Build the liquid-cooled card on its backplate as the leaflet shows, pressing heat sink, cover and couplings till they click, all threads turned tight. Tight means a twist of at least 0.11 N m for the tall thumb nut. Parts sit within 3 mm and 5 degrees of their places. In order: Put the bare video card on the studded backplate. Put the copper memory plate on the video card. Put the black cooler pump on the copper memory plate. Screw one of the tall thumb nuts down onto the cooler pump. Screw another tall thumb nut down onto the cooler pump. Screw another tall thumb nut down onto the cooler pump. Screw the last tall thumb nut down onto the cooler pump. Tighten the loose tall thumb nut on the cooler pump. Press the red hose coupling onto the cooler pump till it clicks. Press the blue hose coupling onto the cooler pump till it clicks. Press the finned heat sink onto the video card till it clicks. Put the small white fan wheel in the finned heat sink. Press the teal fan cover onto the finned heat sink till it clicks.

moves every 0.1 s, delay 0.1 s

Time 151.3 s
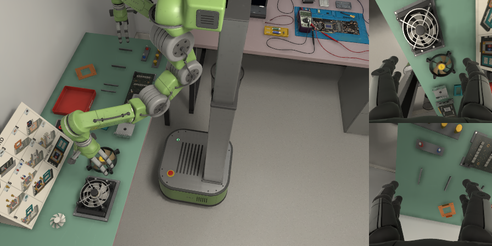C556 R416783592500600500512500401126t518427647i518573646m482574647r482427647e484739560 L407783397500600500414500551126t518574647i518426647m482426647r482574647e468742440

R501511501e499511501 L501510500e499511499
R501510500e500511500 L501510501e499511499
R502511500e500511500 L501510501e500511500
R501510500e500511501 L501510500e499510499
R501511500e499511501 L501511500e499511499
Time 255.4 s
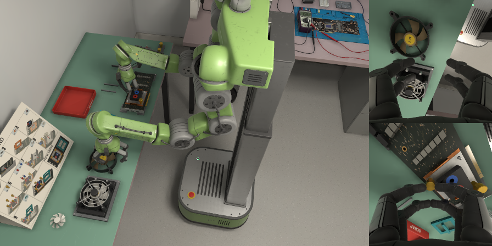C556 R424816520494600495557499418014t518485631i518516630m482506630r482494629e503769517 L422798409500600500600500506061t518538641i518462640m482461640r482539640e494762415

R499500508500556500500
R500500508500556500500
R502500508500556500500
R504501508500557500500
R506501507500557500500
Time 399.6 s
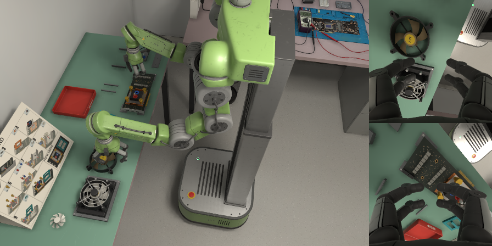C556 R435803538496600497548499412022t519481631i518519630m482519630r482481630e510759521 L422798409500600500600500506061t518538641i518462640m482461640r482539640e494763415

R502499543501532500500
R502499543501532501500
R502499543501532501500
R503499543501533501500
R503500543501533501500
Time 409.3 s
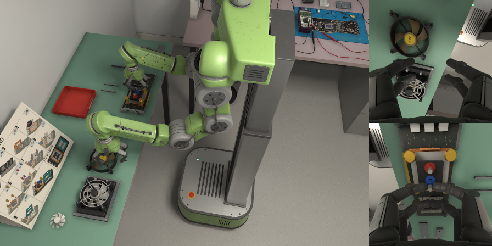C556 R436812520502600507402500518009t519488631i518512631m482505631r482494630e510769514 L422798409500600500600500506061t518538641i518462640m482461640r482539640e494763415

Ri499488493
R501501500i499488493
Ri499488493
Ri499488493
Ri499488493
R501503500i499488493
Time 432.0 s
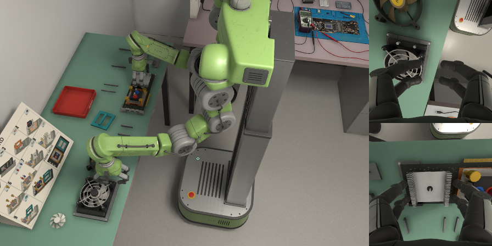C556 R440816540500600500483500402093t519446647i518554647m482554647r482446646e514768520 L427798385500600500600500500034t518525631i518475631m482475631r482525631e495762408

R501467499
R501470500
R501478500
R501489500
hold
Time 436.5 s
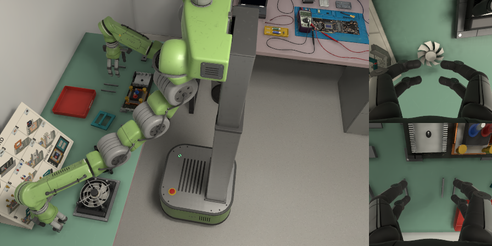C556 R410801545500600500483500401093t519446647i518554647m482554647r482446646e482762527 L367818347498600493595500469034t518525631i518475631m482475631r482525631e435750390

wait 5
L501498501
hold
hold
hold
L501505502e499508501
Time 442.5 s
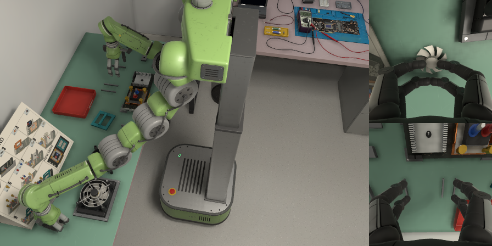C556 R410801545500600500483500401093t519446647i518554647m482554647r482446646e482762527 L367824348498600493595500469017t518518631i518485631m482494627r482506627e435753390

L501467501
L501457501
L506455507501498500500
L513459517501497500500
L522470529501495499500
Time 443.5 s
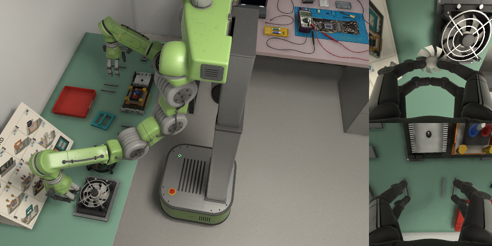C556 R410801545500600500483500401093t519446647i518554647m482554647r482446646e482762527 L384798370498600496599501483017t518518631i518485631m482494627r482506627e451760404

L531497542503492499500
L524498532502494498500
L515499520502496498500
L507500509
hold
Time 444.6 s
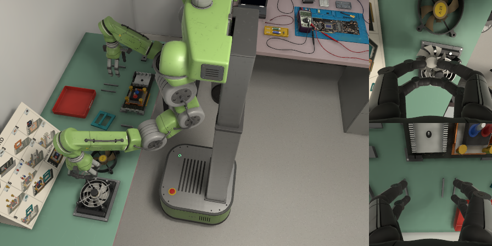C556 R410801545500600500483500401093t519446647i518554647m482554647r482446646e482762527 L398797390500600500600500496017t518518631i518485631m482494627r482506627e466762414

Le507482503
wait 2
B499497500
B495490500
L502499501 B489479500
B484468500
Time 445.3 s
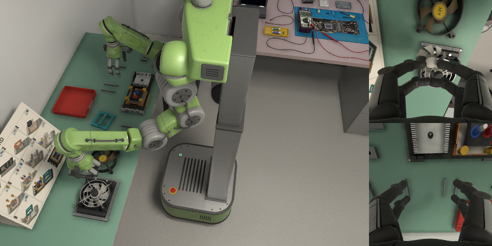C556 R412801547500600501483501401093t519446647i518554647m482554647r482446646e483762528 L399798391501600501600500496017t518518631i518485631m482494627r482506627e467762415

B479458500
B475451500
B473447500
B472444500
B472444500
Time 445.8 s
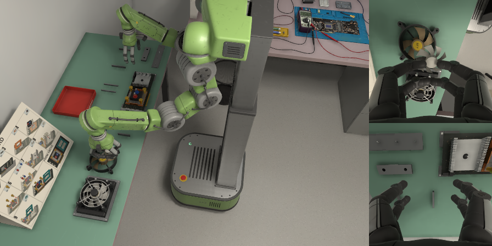C556 R428801568500600500483500401093t519446647i518554647m482554647r482446646e499762549 L415797412500600500600500496017t518518631i518485631m482494627r482506627e483762436

B473447501
B476452500
B479458500
B483467500
B488477500
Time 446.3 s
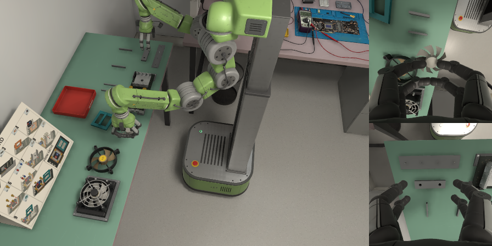C556 R448801595500600500483500401093t519446647i518554647m482554647r482446646e517762574 L436797440500600500600500496017t518518631i518485631m482494627r482506627e501762461

B494488500
hold
hold
hold
hold
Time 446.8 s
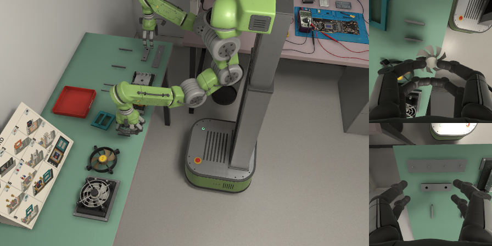C556 R450801598500600500483500401093t519446647i518554647m482554647r482446646e521762580 L438798442500600500600500496017t518518631i518485631m482494627r482506627e506763467

hold
hold
hold
hold
hold
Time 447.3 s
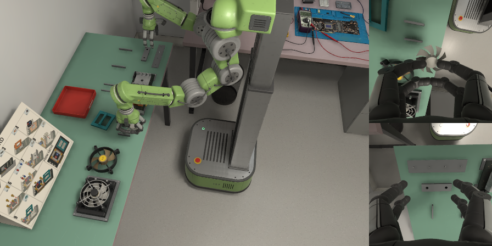C556 R451801598500600500483500401093t519446647i518554647m482554647r482446646e522762580 L438797443500600500600500496017t518518631i518485631m482494627r482506627e506762467

hold
L502500508500508500500
Re499501500 L502500518500516500500e506496507
L502500529499525500500
L502501536499533501500
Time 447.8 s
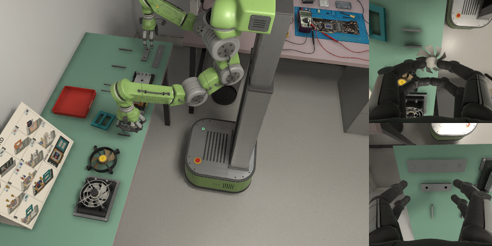C556 R450801598500600500483500401093t519446647i518554647m482554647r482446646e521763580 L438798448500600500598500480017t518518631i518485631m482494627r482506627e507762468

L501501539500536501500
L501502539500536500500
L502502539500536500500
L502502539500535501500
L502501539500535501500
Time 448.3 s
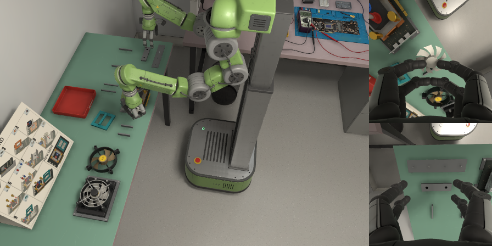C556 R450801598500600500483500401093t519446647i518554647m482554647r482446646e521763580 L439799467499600498568499427017t518518631i518485631m482494627r482506627e512761474

L502501538500536501500
L502502538501536501500
L502501538501536501500
L502501538500536501500
L502502538501535501500
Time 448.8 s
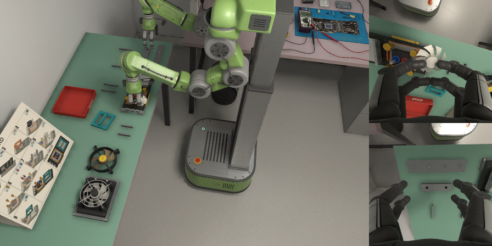C556 R450801598500600500483500401093t519446647i518554647m482554647r482446646e521763580 L439800491496600500499500400017t518518631i518485631m482494627r482506627e514761478

L502502538501535501500
L501501538501536501500
L501501538501536501500
L502501538501536500500
L502501538501536500500
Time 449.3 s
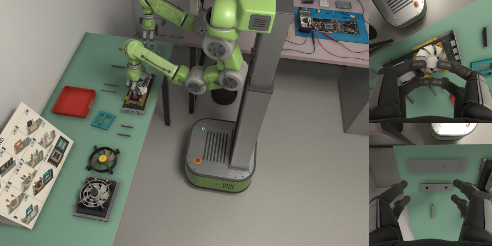C556 R450801598500600500483500401093t519446647i518554647m482554647r482446646e521763580 L440801510496600502441500419017t518518631i518485631m482494627r482506627e512760483

L502501538502536501500
L502502538502536501500
L501502538502535501500
L501502537502535500500
L501504535501533500500
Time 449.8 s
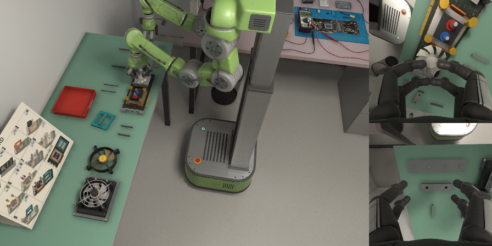C556 R450801598500600500483500401093t519446647i518554647m482554647r482446646e521763580 L440803534499600506402500482017t518518631i518485631m482494627r482506627e506757490

L501510527501526501500
L502517518501517501500
L502520508501508500500
L501517501
L500511498
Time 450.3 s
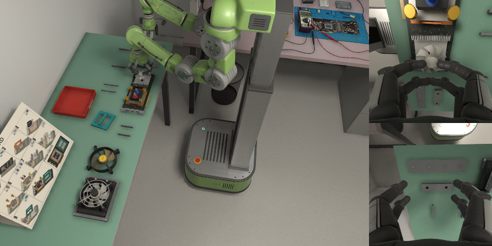C556 R450801598500600500483500401093t519446647i518554647m482554647r482446646e522763580 L441811545502600507402501518017t518518631i518485631m482494627r482506627e502757496

L500505498
hold
L501500499
L501500500
hold
hold
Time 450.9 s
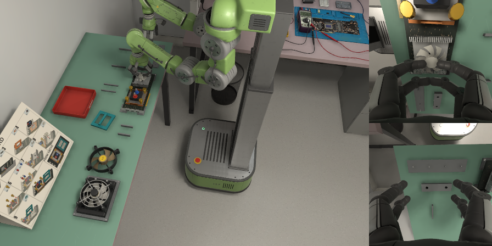C556 R450801598500600500483500401093t519446647i518554647m482554647r482446646e521763580 L441813545502600507402500517017t518518631i518485631m482494627r482506627e502759496

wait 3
L501499498
hold
hold
L500500499
Le501487499
hold
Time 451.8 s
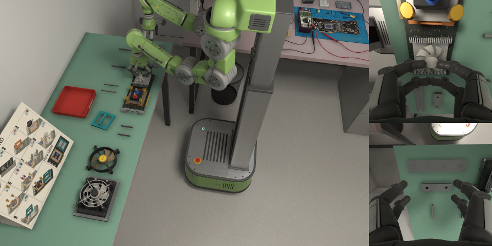C556 R450801598500600500483500401093t519446647i518554647m482554647r482446646e521763580 L440813544502600507402500517017t518518631i518485631m482494627r482506627e502759496

hold
hold
Le501493499
hold
hold
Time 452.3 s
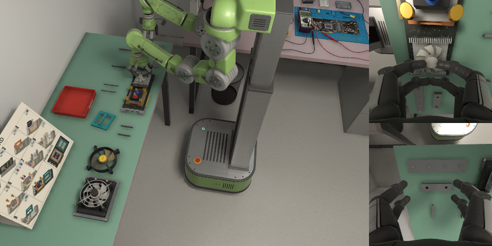C556 R450801598500600500483500401093t519446647i518554647m482554647r482446646e521763580 L440813544502600507402500517017t518518631i518485631m482494627r482506627e502756496

hold
L503501500500501501500
L504503500
L503502500
hold
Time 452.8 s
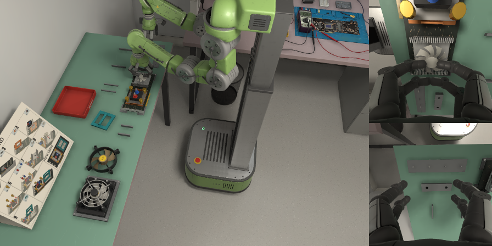C556 R450801598500600500483500401093t519446647i518554647m482554647r482446646e521763580 L441814545501600507402500518017t518518631i518485631m482494627r482506627e503757495

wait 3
L501500499500499499500
L501502499
L501504499
L501504499
L501504499
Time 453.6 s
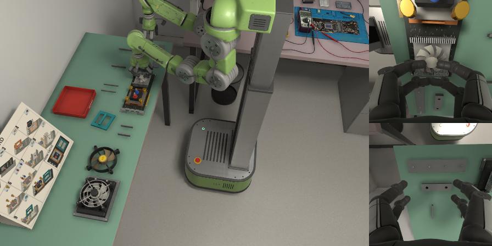C556 R450801598500600500483500401093t519446647i518554647m482554647r482446646e521763580 L441816545502600507402501517017t518518631i518485631m482494627r482506627e503757495

L501504499
L501499499
hold
L500500500
hold
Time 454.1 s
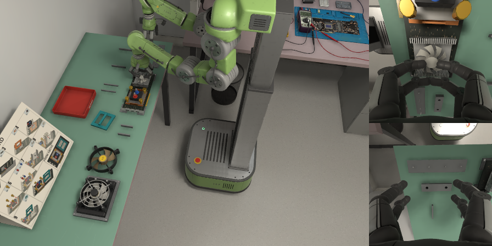C556 R450801598500600500483500401093t519446647i518554647m482554647r482446646e521763580 L441816544502600507402501517017t518518631i518485631m482494627r482506627e503757495

hold
hold
hold
hold
L501500500501501501500
L501501500
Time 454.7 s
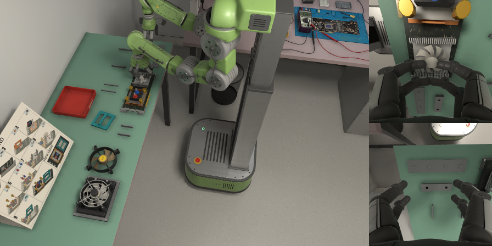C556 R450801598500600500483500401093t519446647i518554647m482554647r482446646e521763580 L441816545502600507402500518017t518518631i518485631m482494627r482506627e503757495

L501503499
L501503499
L501503499
L501503499
L501503499
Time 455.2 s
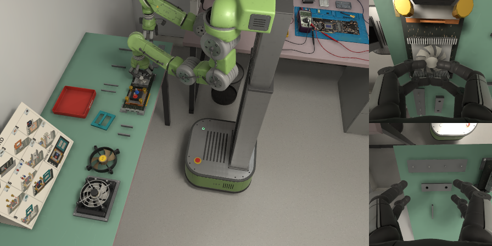C556 R450801598500600500483500401093t519446647i518554647m482554647r482446646e521763580 L441818545501600508402500518017t518518631i518485631m482494627r482506627e504758495

L501502499
L501501499
hold
hold
Lt500492496i500511495m500505497r500495497
Lt500498499i500503499m500502499r500498499
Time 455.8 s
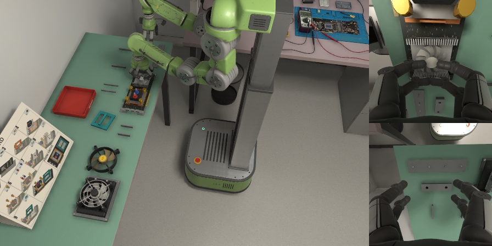C556 R450801598500600500483500401093t519446647i518554647m482554647r482446646e521763580 L441819545501600508402500518017t518518631i518485631m482494627r482506627e504759495

Lt500501500i500499500m500499500r500501500
Lt500502500
Lt500503500i500497500m500498500r500502500
Lt500503500i500497500m500497500r500503500
L501499500t500505500i500493500m500490501r500510501
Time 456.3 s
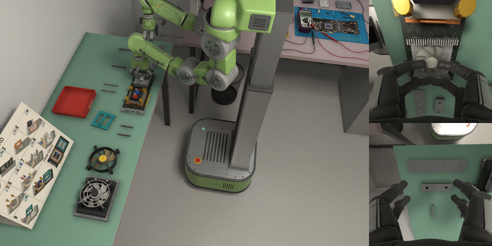C556 R450801598500600500483500401093t519446647i518554647m482554647r482446646e521763580 L441819545501600508402500518020t518520631i518484631m482492627r482508628e504759495

Lt500501500i500496500m500489502r500511502
Li500498500m500490503r500510503
Lt500498500r500506502
hold
Lm500498501
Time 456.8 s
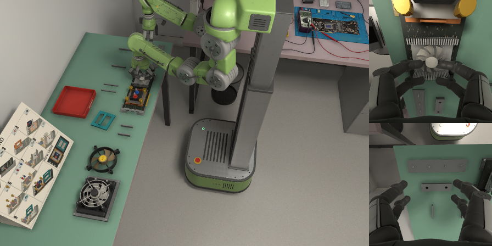C556 R450801598500600500483500401093t519446647i518554647m482554647r482446646e521763580 L441819545501600508402500518027t518522631i518479631m482481630r482519630e504759495

Lm500498501
Lm500497501r500501501
Lr500502501
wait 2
R505497507500501500500 L501487499t500499499i500501499m500500501r500499500
R509495516500502500500e505492504 L500474499500499500500t500499500i500501500r500500501e499497500
R515493526500504500500 L498466495500494500500m500501500r500499500
R518492533500505500500 L494465488500486500500
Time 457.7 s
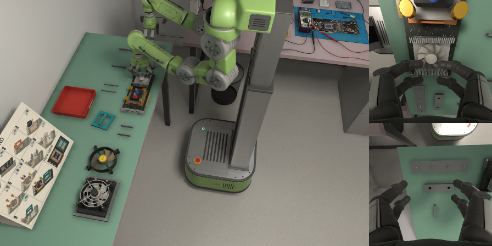C556 R451801601500600500482500402093t519446647i518554647m482554647r482446646e523761581 L441815545501600508402499518025t518521631i518479630m482479631r482521631e504758495

R516493529500504500500 L488476480500476500500
R511495519 L483490473499467500500
R506497509501501500500 L481498470499463499500m500501500
L480500469499462499500
L481500469499462499500
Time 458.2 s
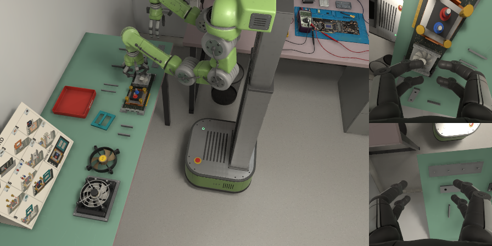C556 R459797615499600499476499403093t519446647i518554647m482554647r482446646e525759584 L434803533497600507405500469024t518520631i518480631m482479631r482520631e501756492

Re499494500 L481499469499462500500e491496494
L481499469499462499500e490495494
L482500469499463499500e488498495
L481500470499463499500
L480499470499462499500
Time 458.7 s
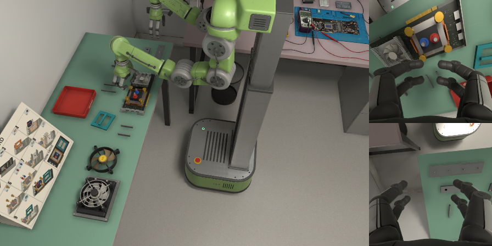C556 R459798615500600500476500403093t519446647i518554647m482554647r482446646e526759583 L423803516496600503450501414024t518520631i518480631m482480631r482520631e496756488

L480499470499462499500
L481499469500462500500
L482499469500462500500
L481499469500462499500
L481499470500463499500
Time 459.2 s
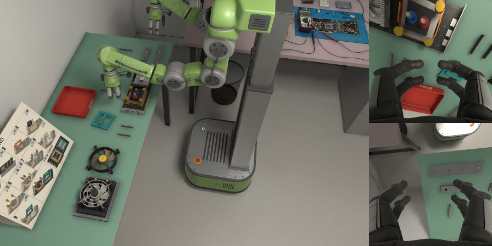C556 R459798615500600500476500403093t519446647i518554647m482554647r482446646e526759583 L411803500497600500520501402024t518520631i518480631m482480631r482520631e488756484

L481499470500463500500
L481500469501462500500
L481501470501463500500
L484506474500468500500
R501499500 L488513479500474500500
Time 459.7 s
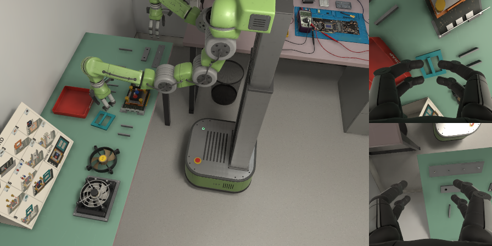C556 R459797615500600500476500403093t519446647i518554647m482554647r482446646e526759583 L400804483499600500580501440024t518520631i518480631m482480631r482520631e477754479

L493521487500484500500
L498525495500493501500
L500523500500498501500
L501518500
L502510500
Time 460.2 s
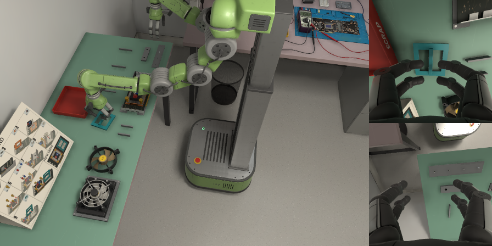C556 R459797615500600500476500403093t519446647i518554647m482554647r482446646e526759583 L396815477500600500593500463024t518520631i518480631m482480631r482520631e474756476

L502504500
L501501500
L501501500
hold
hold
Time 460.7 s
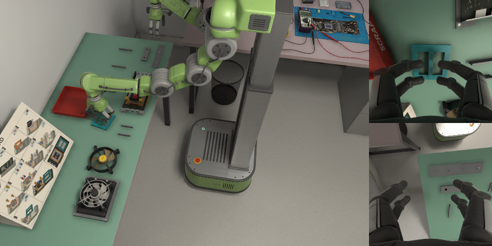C556 R459797615500600500476500403093t519446647i518554647m482554647r482446646e526759583 L396818477500600500593500463024t518520631i518480631m482480631r482520631e474757476

hold
L501506501
L501513501
L501515500
L501513500
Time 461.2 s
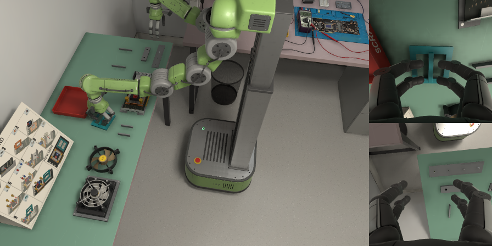C556 R459797615500600500476500403093t519446647i518554647m482554647r482446646e526759583 L396822477500600500593500463024t518520631i518480631m482480631r482520631e474757476

L501508500
hold
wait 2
Lt500495500i500505500m500505500r500495500
hold
Li500505500m500505500r500495500
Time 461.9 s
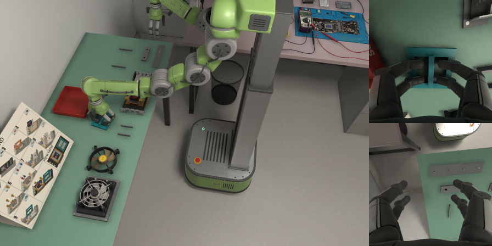C556 R459797615500600500476500403093t519446647i518554647m482554647r482446646e526759583 L396825477500600500593500463023t518519631i518481631m482481631r482519631e474758476

Lt500497500i500505500m500505500r500495500
Lt500497500i500505500m500505500r500495500
Lt500497500i500505500m500505500r500495500
Lt500496500i500505500m500505500r500495500
Lt500496500i500501500m500500499r500500499
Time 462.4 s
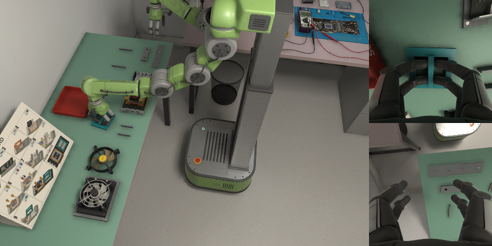C556 R459797615500600500476500403093t519446647i518554647m482554647r482446646e526759583 L396825477500600500593500463010t518514631i518488631m482488631r482513631e474758476

Lt500499498i500504497m500504497r500496497
Lt500494495i500512492m500512492r500488492
Lt500490492i500519487m500519488r500481488
Lt500488492i500519487m500520487r500480487
Li500518489m500519488r500481488
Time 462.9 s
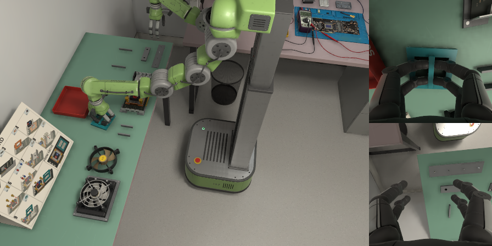C556 R459797615500600500476500403093t519446647i518554647m482554647r482446646e526759583 L396826477500600500593500463004t518511630i518491629m482490630r482510630e474758476

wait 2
L501486500
L501472501
L501461501
L504456503
L514461517500498500500
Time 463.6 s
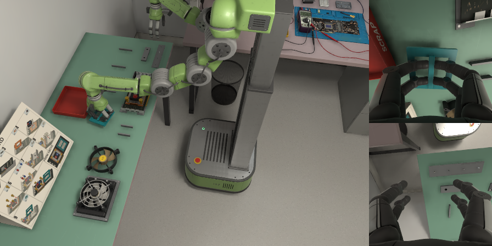C556 R459797615500600500476500403093t519446647i518554647m482554647r482446646e526759583 L396815477499600500593501463004t518511630i518491629m482491630r482510630e474756476

L525473532500497499500
L533486543500496499500
Re499501500 L536495548500495499500e526507518
L538500550500495499500
L538500551500495499500
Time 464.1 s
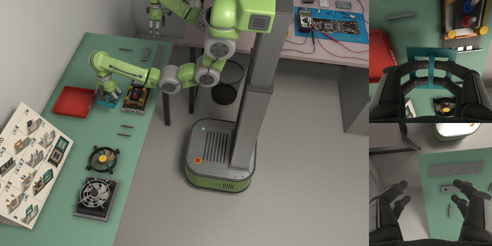C556 R459797615500600500476500403093t519446647i518554647m482554647r482446646e526759583 L409803495499600500595501469004t518511630i518491629m482491630r482510630e484758483

L538501550500495499500
L538500549501495499500
L538500549501495499500
L536502547501495499500
Re500496500 L529509537500496500500
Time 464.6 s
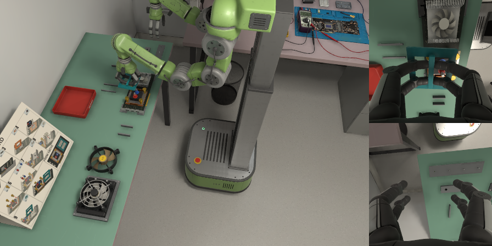C556 R459797615500600500476500403093t519446647i518554647m482554647r482446646e525759584 L430803523499600500598501478004t518511630i518491629m482491630r482510630e497763491

L521517526500497500500
L511519514
L504517504
L501511499
L501505498501500500500
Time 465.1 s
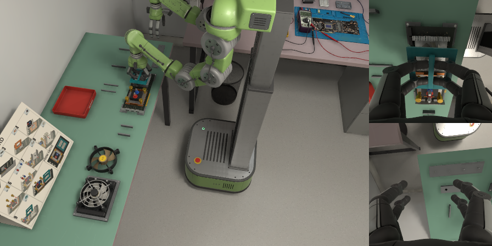C556 R459798615500600500476500403093t519446647i518554647m482554647r482446646e526758583 L439811535499600500598501482004t518511630i518491629m482491630r482510630e502768495

L501501499
L501501499
hold
hold
hold
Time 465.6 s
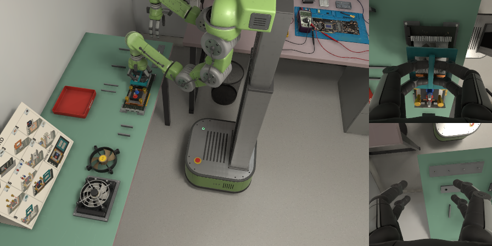C556 R459797615500600500476500403093t519446647i518554647m482554647r482446646e526758583 L439813535499600500598501482004t518511630i518491629m482491630r482510630e502768494

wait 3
L502500507500499500500e495505505
L503501515500498500500e494505508
L503503513e497501507
L502505507500499500500
L502505502
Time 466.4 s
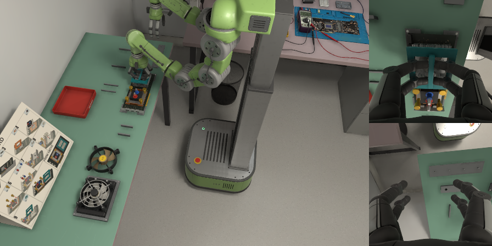C556 R459797615500600500476500403093t519446647i518554647m482554647r482446646e526758583 L440814540500600500599500484004t518511630i518491629m482491630r482510630e501770496

hold
L500499499
hold
hold
L501500500501500500500
